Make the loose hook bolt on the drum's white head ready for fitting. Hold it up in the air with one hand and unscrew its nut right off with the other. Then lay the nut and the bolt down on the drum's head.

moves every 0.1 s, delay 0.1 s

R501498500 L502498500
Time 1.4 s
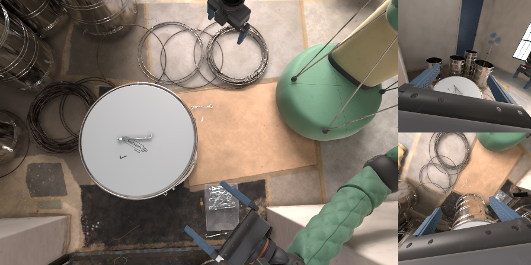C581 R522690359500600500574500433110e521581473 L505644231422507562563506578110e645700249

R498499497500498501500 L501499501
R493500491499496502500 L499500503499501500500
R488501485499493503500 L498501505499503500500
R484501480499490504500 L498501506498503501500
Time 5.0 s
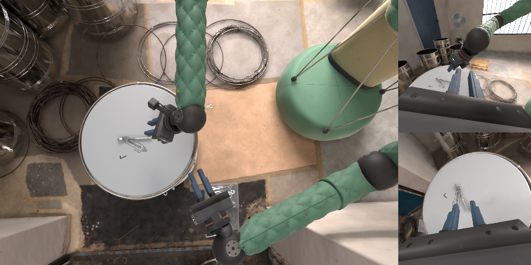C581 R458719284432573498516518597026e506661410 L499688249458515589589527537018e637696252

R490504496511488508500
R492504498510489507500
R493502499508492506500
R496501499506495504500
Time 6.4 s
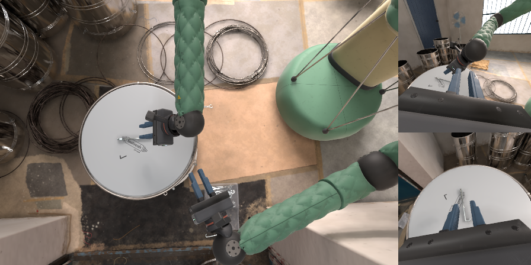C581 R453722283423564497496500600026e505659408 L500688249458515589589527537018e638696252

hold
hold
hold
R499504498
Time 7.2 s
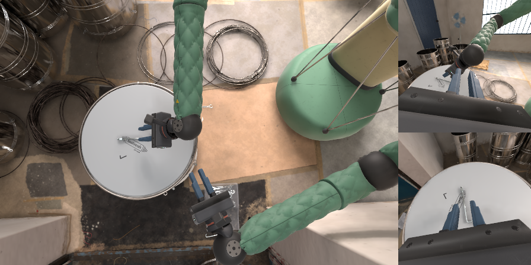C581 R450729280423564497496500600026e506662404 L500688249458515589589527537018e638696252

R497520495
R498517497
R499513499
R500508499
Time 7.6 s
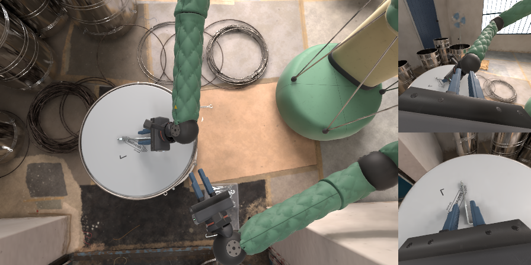C581 R449737279424564496495500600026e507666401 L500688249458515589589527537018e638696252

R501504500
hold
hold
hold
R501498500500500500474
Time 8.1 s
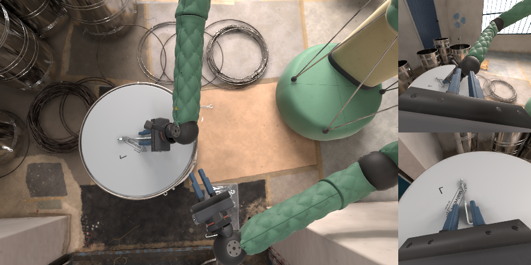C581 R449738279423564496495500600026e508666401 L500688249458515589589527537018e638696252

hold
hold
hold
hold
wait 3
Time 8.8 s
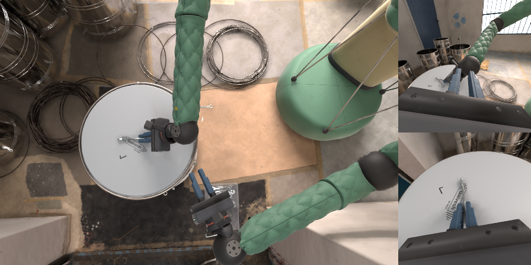C581 R449738279424564496495500600002e508666401 L500688249458515589589527537018e638696252

L502498500498501504500
R501496500499498501500 L502498500490504520500
R501493499498496502500 L501498500483506537500
R500488498496493503500 L501498501479508545500
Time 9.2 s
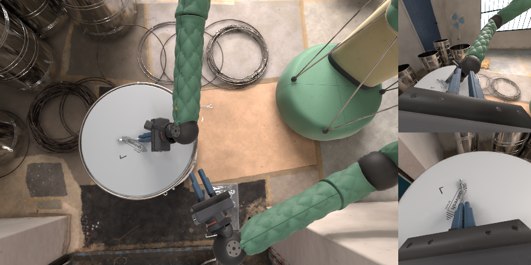C581 R449738279423564495494501600002e507666402 L500688249458516590585540533018e638696251

R501485498495490504500 L501499501478508547500
R501481498494488506500 L501498500479508546500
R502479498493486507500 L502498500478508546500
R502478498493484507500 L501498500478508547500
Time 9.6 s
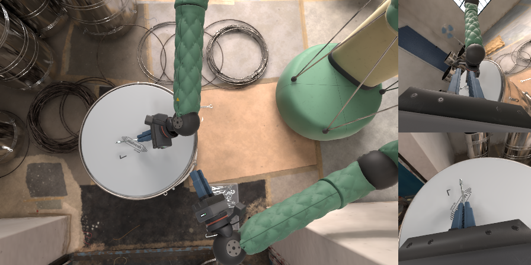C581 R449731278421557478478507597002e507662411 L500688249458515590533594499018e637696252

R503478498493483506500 L501498500478508547500
R504478499494483506500 L501498500478509547500
R504479500494483506500 L502498500478509548500
R505480500495482506500 L502498500478508547500
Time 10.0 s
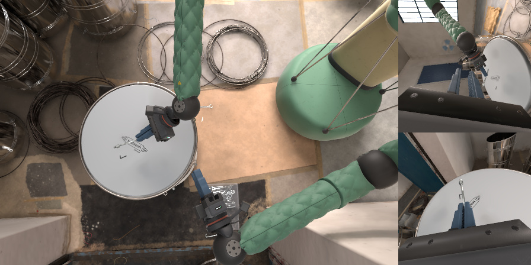C581 R450723277425547454454513588002e506656423 L500688249459516590464588468018e637696253

R505481501496482506500 L501498500478508547500
R507481502497482506500 L501498500478508547500
R507482503497482505500 L501498501478508547500
R508482504497482505500 L502499500478508547500
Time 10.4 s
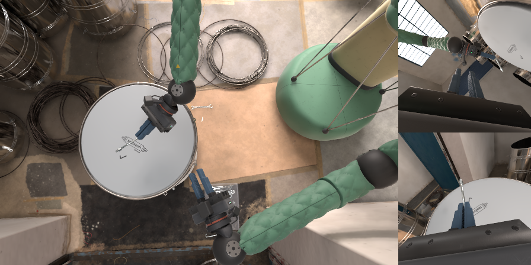C581 R452717277434539436435513575002e506651430 L500688249458516590420540456018e637696253

R509482504498482505500 L501498500478508547500e496494496
R509484505499482505500 L501498500478508547500
R510485506500481504500 L502498500479508547500
R510485507501481504500 L502499500479508547500
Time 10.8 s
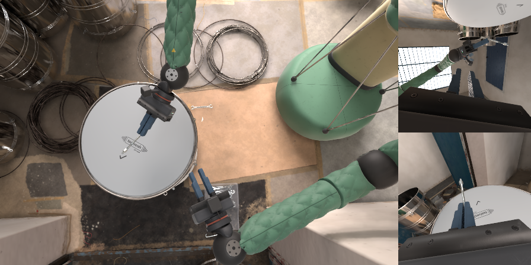C581 R456709279453533418415509552002e508644441 L500688249458516589416456468018e637696252

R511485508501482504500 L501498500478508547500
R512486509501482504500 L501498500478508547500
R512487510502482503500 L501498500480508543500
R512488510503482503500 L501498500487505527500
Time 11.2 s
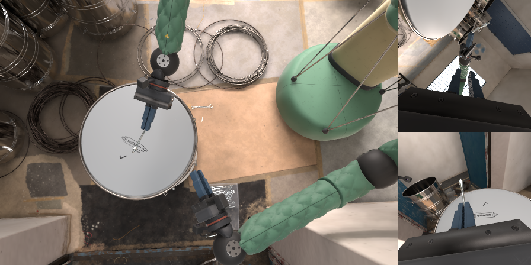C581 R461704283476533409404503527002e509639447 L500688249458515590464407499018e637696253

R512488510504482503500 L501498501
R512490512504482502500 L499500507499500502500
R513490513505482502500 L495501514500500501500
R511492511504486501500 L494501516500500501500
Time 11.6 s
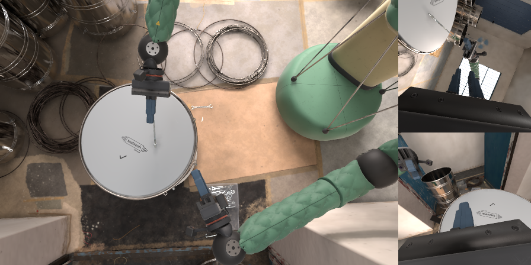C581 R466701288499537407400498501000e509634450 L499688251458516590480402508018e636696254

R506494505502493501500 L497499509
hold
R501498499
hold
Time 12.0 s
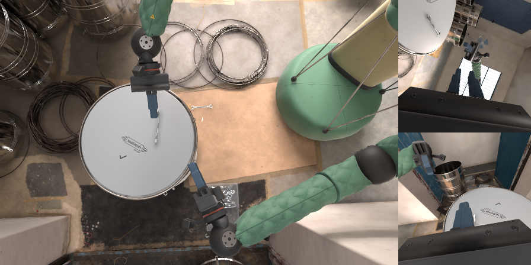C581 R468699290507540409400497491000e509632450 L497689254458515590481402508018e635696256

R501498500500500500526
R501504501502501500500
R500512503504503500500
R499520504506504500500
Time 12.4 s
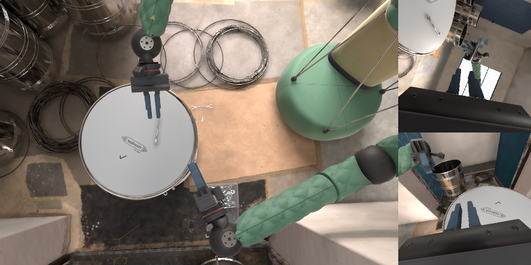C581 R467702291505543410400498493026e508632450 L497689255458516590481402508018e635696256

R499527506508505499500
R498533506510507499500
R498538507511508499500
R498538507511508499500e490498479
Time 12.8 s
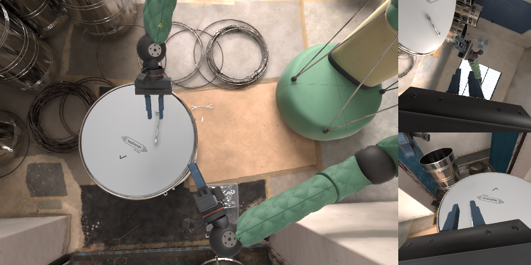C581 R466717293498554416400500502026e506629446 L497689254458515590481402508018e635696256

R498538507512508499500e490500477
R500533504509505499500e492504479
R501529502505503500500e496513483
R501523502e499516488
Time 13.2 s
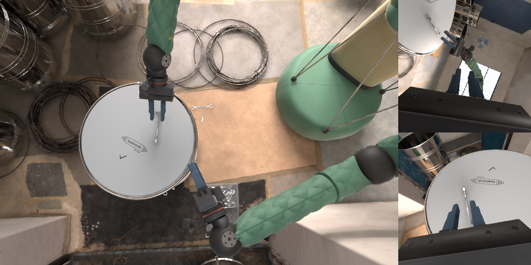C581 R465732295493564423400500510026e503629439 L497689254458515590481402508018e635696256

R502517501
R502510499
R502505499
hold
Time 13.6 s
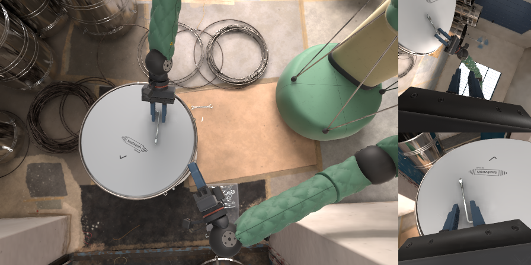C581 R465738295492564424401500510026e503632438 L497689254458516590481402508018e635696256

hold
hold
hold
R502498500500500500474
hold
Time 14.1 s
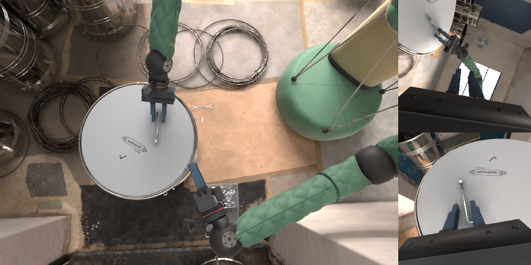C581 R465738295492564424401500510026e503632438 L497689254458515590481402508018e635696256

hold
hold
R502497500
R502491500501499500500
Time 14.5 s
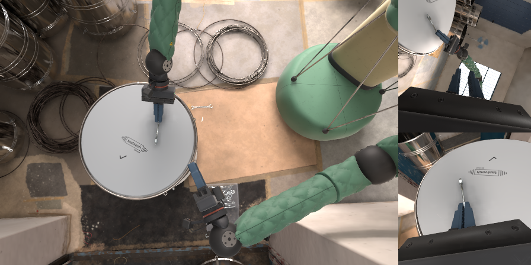C581 R465738295492564423401500510002e503632438 L497689254458515590481402508018e635696256

R503484500502498500500
R503473500502496500500
R505466501502493500500
R506455502501490499500
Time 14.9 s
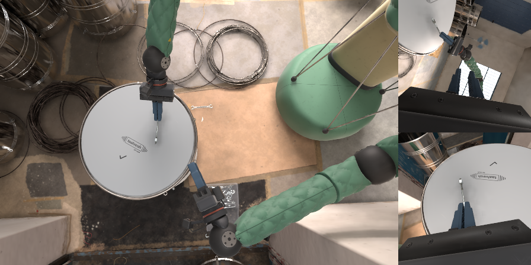C581 R466729296497566425400500504002e503628441 L497689254458515590481402508018e635696256

R508449503500487498500 L501498502
R510448504498484498500 L498500508
R512453505496483498500 L493502517499500501500
R513460507494483498500e502498505 L488504526499500502500
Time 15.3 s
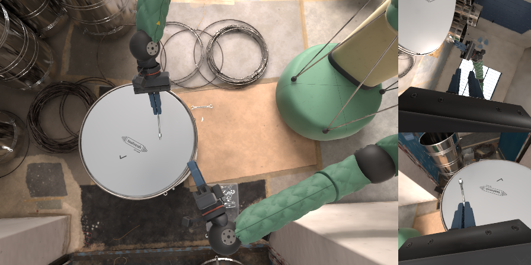C581 R469711297512565425401502486002e505625446 L496689257458516590481402508018e635697256

R513467508493483498500 L486505532499501502500
R511475507492486498500 L486505532499501502500
R510482506492489499500 L487504530499500502500
R508488504494492500500 L492503521
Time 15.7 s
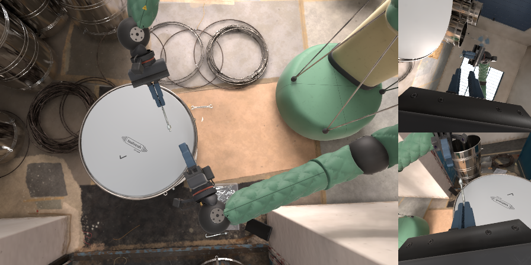C581 R474698301532556423407501462002e507623451 L489692271459516590484402510018e631697264

R506492503496495500500 L495501514500500501500
R504495501498497500500 L498499507
hold
hold
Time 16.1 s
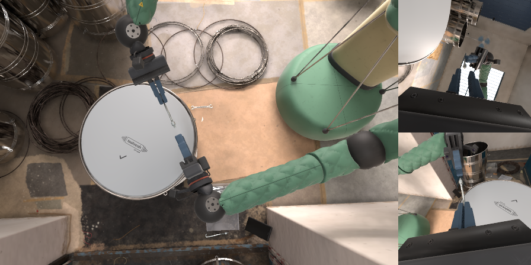C581 R475696301536553423409500458002e507624451 L487693275458515590485402510018e630697267

hold
L498499508499500502500
R501498500 L494499517498500504500e493494499
L492500522497501505500e493492496
R501498501 L492501519497501505500e491491499
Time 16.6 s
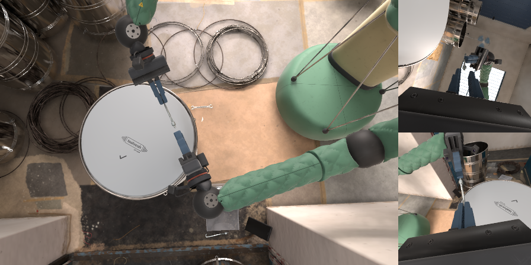C581 R475696301536553423409500458002e507624451 L485693280458516590489401512018e629696266

L494501515498500503500e491493504
L497500510499500502500
hold
hold
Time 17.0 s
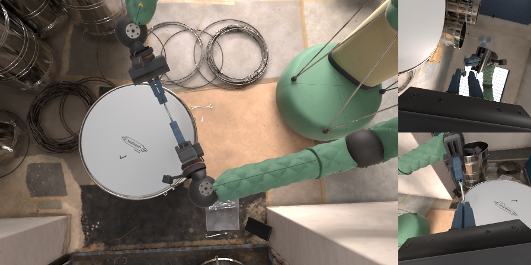C581 R475696302536553423409500458002e507623452 L483694285458516589493401515018e628696268

R501498499
hold
L501498501500500500488
L501498500502499495500
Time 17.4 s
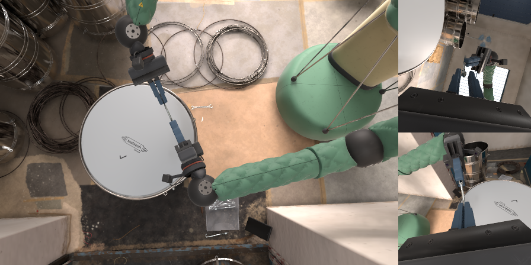C581 R475696301536553423409500458002e507624451 L483694285458516589493401515018e628696268

L501498500506498488500
R502498501 L501498500513495473500
L501498500519492458500
L502498500523491451500
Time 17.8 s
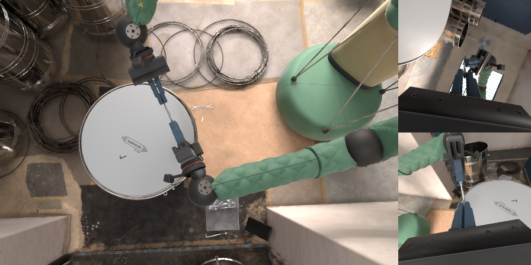C581 R475696301536553423409500458002e507623452 L483694286458516589464407501009e628696268

R501498500 L502498500524490450500
L501498500523491450500
L501497499523491451500
L501497499523491451500e494494497
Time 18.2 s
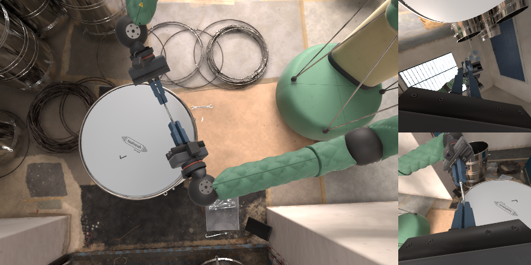C581 R475696301536553423409500458002e507624451 L483694285458516589414461467009e628696269

L502498500523491450500
L502498500523491450500
L502498500523491451500
L501498500524491450500
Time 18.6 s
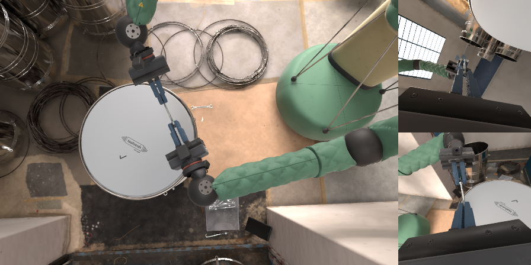C581 R475696301536553423410500457002e507624451 L483694285458517589420540455009e628696269

L501498500524491450500
L502498500523491451500
L502498500524491450500
L502498500523491451500e494494498
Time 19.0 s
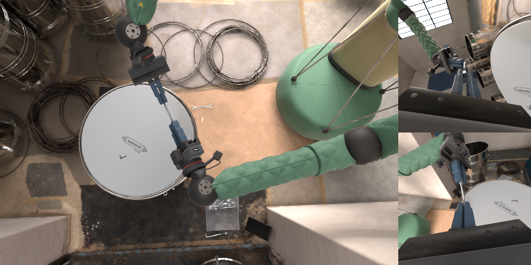C581 R475696301536553423409500457002e507624451 L483694285458517589470590469009e628696270

L502498500524491450500
L502497499523491451500
L501497500523491452500e496492489
L501497500523491451500e498491485
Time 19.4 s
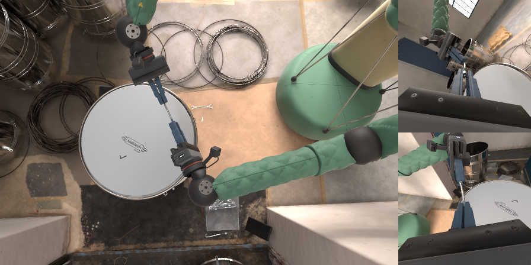C581 R475696301536553423409500457002e507624451 L483694285458517589549587507009e628696268

L502498499524491451500
L502498500524491451500
L502498500524491450500
L501498500523491451500e495494498
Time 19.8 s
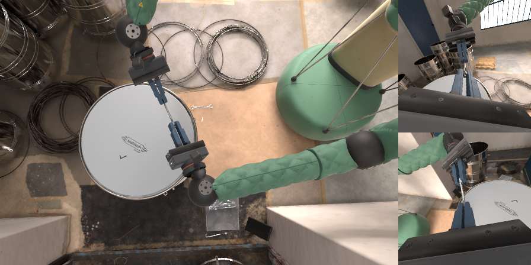C581 R475696301536553423409500458002e507624452 L483694285458516589590524538009e628696267

L501498500523491451500
L502498499523491450500
L502498500523491451500
L502498500524491450500
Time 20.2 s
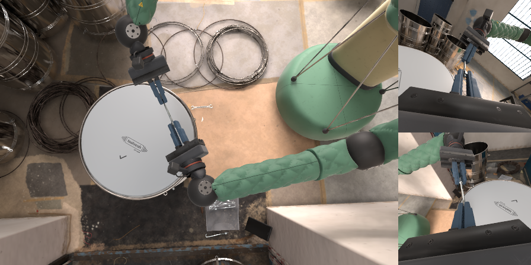C581 R475696301536553423409500458002e507624451 L483694285458517589572446544009e629696266

L502498500522491453500
L501498500514494469500
L501498500506498488500
hold
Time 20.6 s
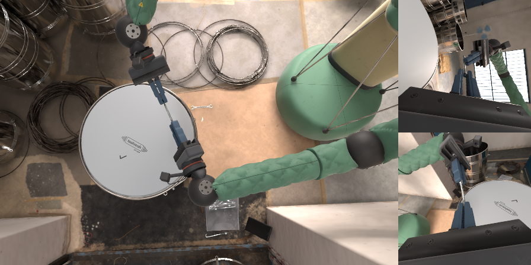C581 R475696301536553423409500458002e507624452 L483694285458517589526408529009e628696267

hold
L502498500497501505510
L502498500494502513509
L502498500487505529500e495495497
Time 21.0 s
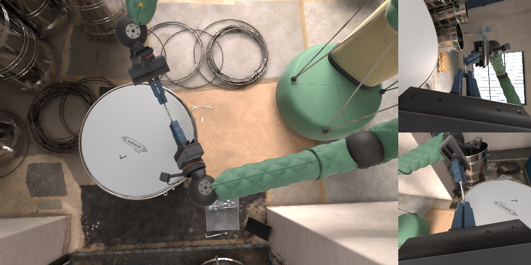C581 R475696301536553423409500458002e507624452 L483694285458517589531410531017e629696267

L501498500481508543500
L501498499477509549500
L501498500477509549500
L502498500477509550500
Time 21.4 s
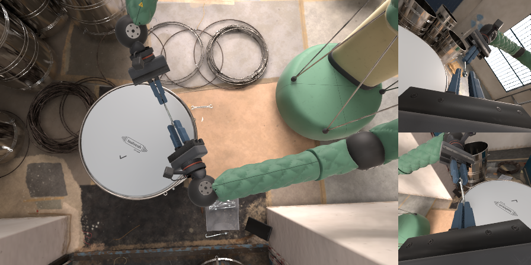C581 R475696301536553423409500458002e507624451 L483694285458516589578457545018e629696266

L501498501476509551500
L501498501476509550500
L501498500477510550500
L502498500477510549500
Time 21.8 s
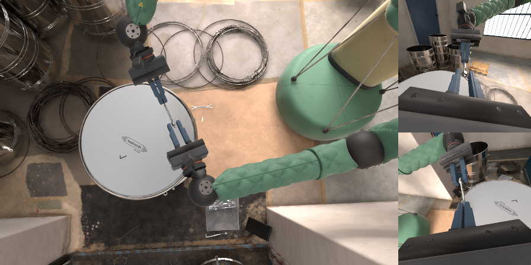C581 R475696301536553423409500458002e507624451 L483694285458517589586537534018e628696267

L502498500477509550500e495494497
L501498500477509550500
L501498499477509550500
L501498501476509550500
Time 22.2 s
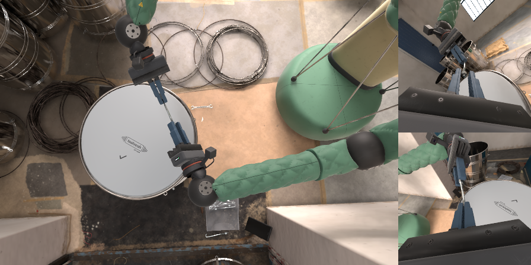C581 R475696301536553423409500458002e507624451 L483694285458516589538593501018e629695266

L502498501477509549500
L502498500476509551500
L501498500477509550500
L501498500476510551500
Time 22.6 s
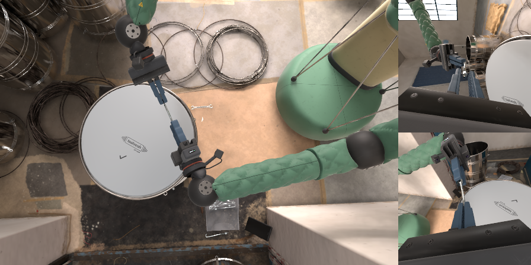C581 R475696302536553423409500458002e507624451 L483694285458516589464587467018e629696267

L501498500477509549500
L501498500477509550500e495495497
L502498500477509550500
L502498499476509551500
